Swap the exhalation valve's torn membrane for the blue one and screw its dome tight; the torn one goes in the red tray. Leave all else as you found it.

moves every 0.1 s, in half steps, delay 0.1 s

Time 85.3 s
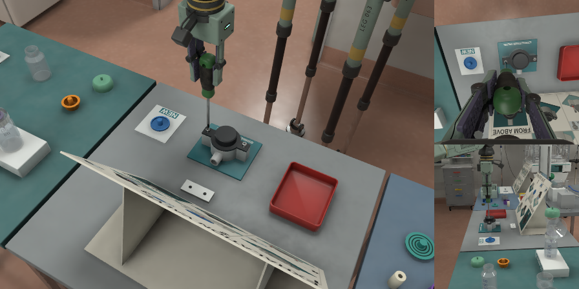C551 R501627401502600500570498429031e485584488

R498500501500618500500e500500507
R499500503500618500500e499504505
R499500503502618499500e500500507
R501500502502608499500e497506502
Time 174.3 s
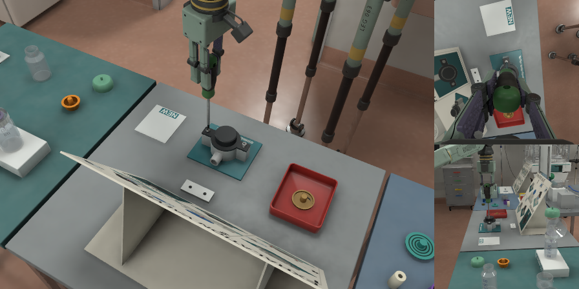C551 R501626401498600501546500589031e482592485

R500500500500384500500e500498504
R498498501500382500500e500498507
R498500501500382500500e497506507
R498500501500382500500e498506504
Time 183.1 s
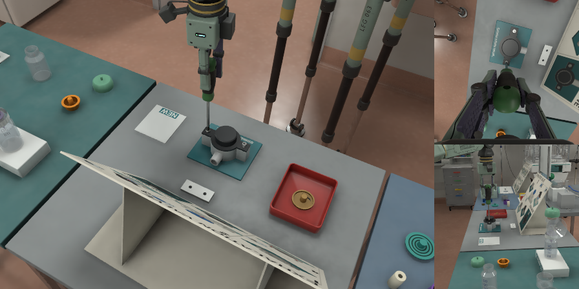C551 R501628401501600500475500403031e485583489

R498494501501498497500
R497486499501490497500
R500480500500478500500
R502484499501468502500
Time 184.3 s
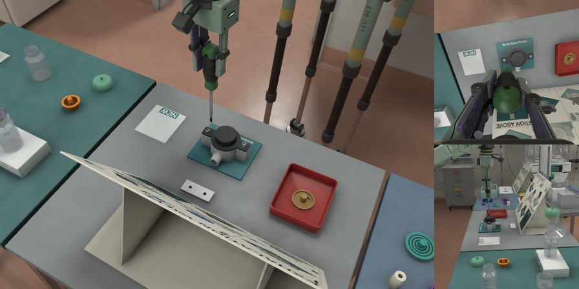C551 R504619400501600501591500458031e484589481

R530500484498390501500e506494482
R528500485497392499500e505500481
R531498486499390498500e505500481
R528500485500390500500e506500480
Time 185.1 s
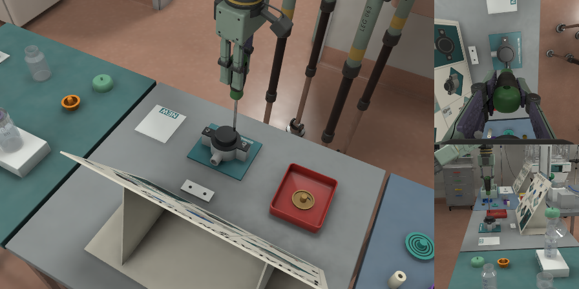C551 R516619393499600500538501593031e487589472

R527502486501390502500e507498481
R522506489500392500500e504504484
R513510494500390500500e500504496
R505516497500392500500e496510500
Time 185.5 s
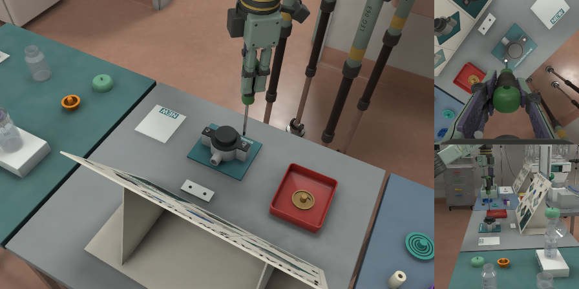C551 R521621391498600499458500591031e488590469

R500518500500404500500e495512503
R500518500500416500500e495506508
R500512500500438500500e497500507
R500506500500460500500
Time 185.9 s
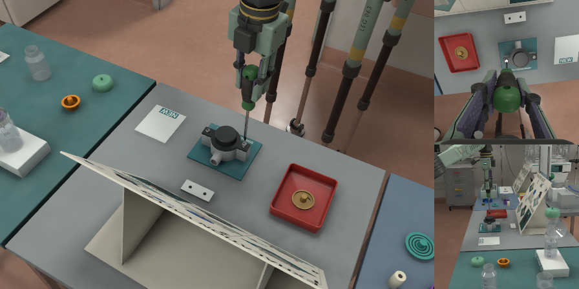C551 R521624391499600499413500550031e487591470

R500504500500480500500
hold
hold
hold
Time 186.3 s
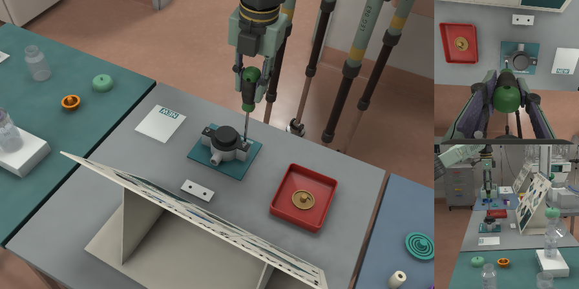C551 R521625391499600498409500542031e486592470

R500510500
R500518500500508500500
R500514500500548500500
R501506502500590500500
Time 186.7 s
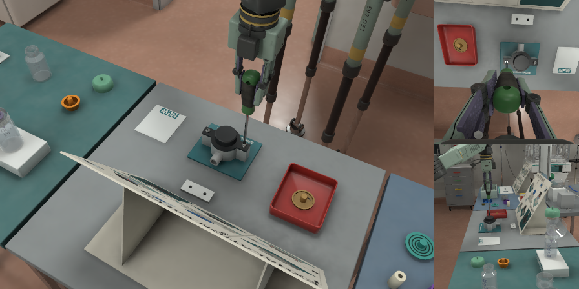C551 R521627391499600498417500555031e486592470

R500504500500610500500
R500504500500614500500
R500504500502616499500
R500504500500618500500e508482502
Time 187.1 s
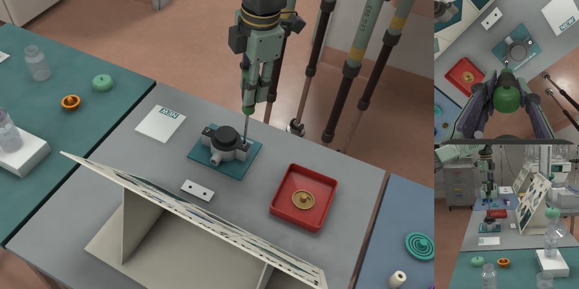C551 R521627391498600499483500599031e489585473

R500504500500620500500
R500504500502616499500e502500496
R500504500502616499500e502500496
R502504499502614499500e499506494
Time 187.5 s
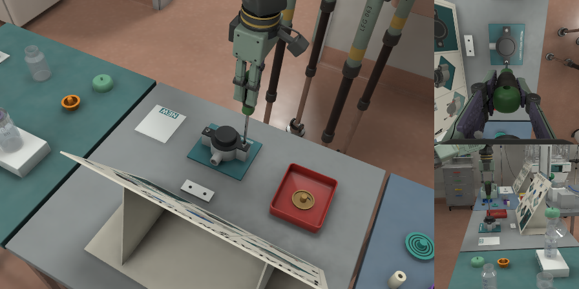C551 R521627391498600501564500576031e490583473

R502504499502616499500e500502496
R503504501502618499500e497508495
R500504500502616499500e500502500
R500504500502618499500e497506499
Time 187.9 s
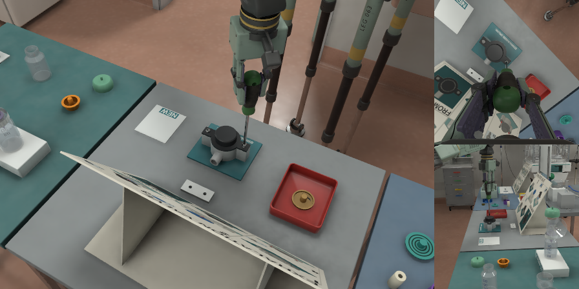C551 R521627391499600501599500513031e489584472

R500504500502618499500e499500503
R502504499502616499500e498504501
R502504499502616499500e499500503
R500504500502616499500e497504502
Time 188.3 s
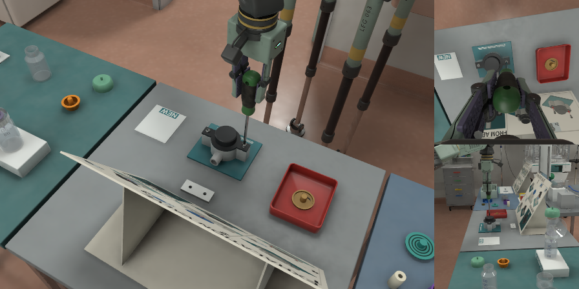C551 R521627390501600501567500425031e489584473

R500504500502616499500e495506503
R500504500501616497500e496506505
R500504500502616499500e495510503
R500504500500608500500e498504504
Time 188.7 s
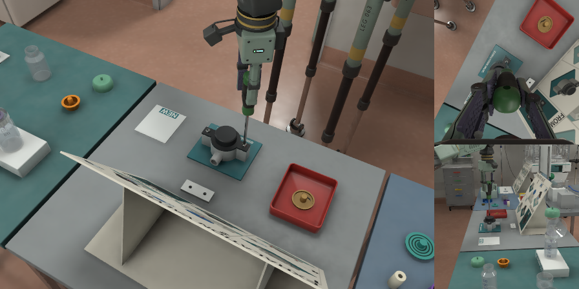C551 R521627390502600500486500401031e489585473

R500504500500566500500
R500504500499526498500
hold
hold
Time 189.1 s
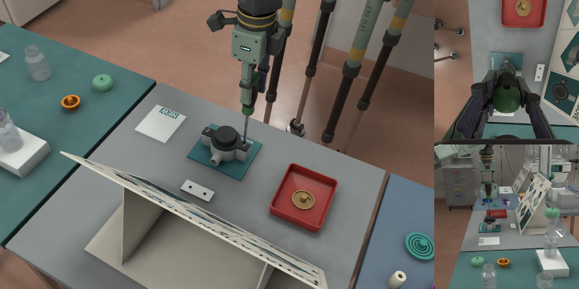C551 R521627391502600499458500409031e489584474

R502496499500494500500
R500490500500482500500
R500490500500444500500
R500496500500404500500
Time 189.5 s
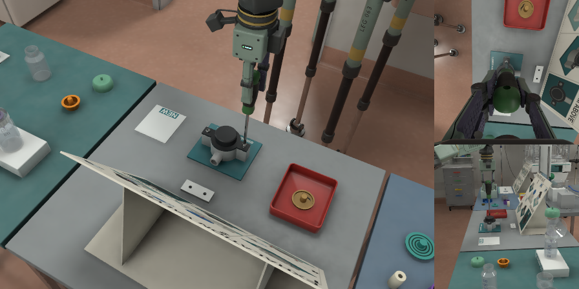C551 R521626391502600499477500403031e489585473

R502500499500388500500
R502500499500382500500e490542476
R500498500500384500500e496520486
R500500500500382500500e500506493
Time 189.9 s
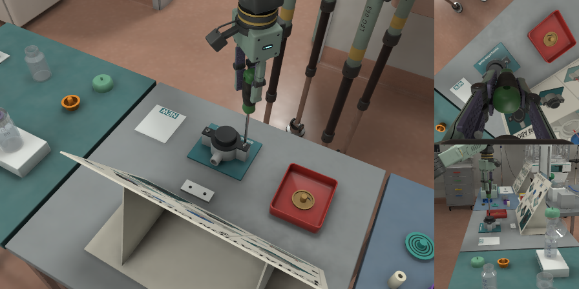C551 R521626390502600501558500419031e487592469

R500500500500384500500e501502495
R500500500500384500500e502498496
R500500500500382500500e503494498
R501500502498380501500e501494502
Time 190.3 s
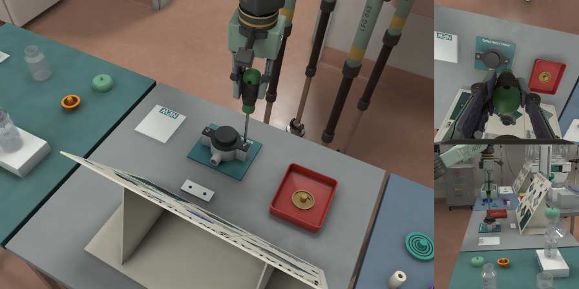C551 R521626390501600502598500481031e487592468

R501498502498382501500
R501498502500382500500e501498502
R500500500500384500500
R498500501500382500500e500494504
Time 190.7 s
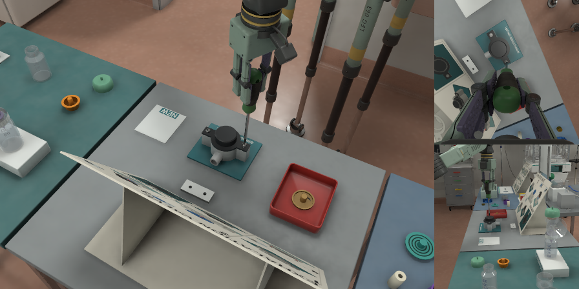C551 R521626391498600501570500571031e487592468

R500500500500382500500e498500504
R500500500500382500500e500492507
R500500500500382500500e498502504
R498500501500384500500e499500505
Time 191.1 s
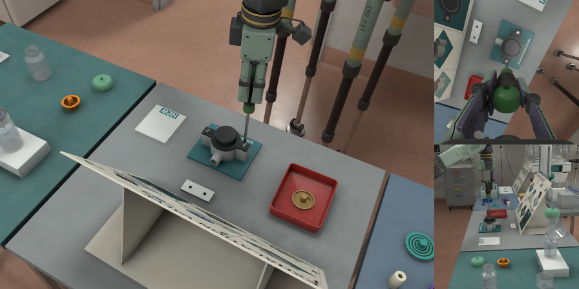C551 R521626391498600500490500600031e487592469

R500500500500382500500e498504504
R500498500500380500500e497506502
R500498500500382500500e498502504
R500502500500390500500
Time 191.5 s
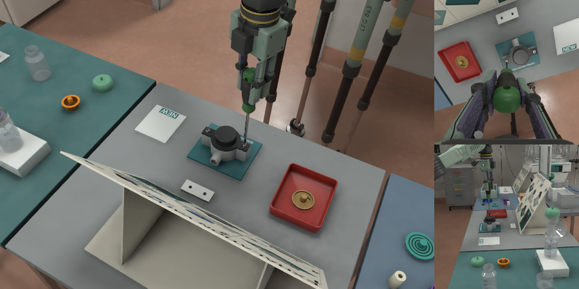C551 R521626391499600498424500565031e486592470

R500508500500432500500
R499514498500482500500
R500510500500544500500
R501504502500592500500
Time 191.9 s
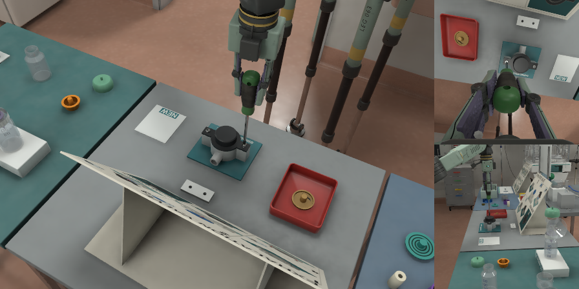C551 R521627391499600498409500542031e486594470

R500506500500616500500e512456516
R500506500500622500500e511468510
R500506500500622500500
R500506500502622499500
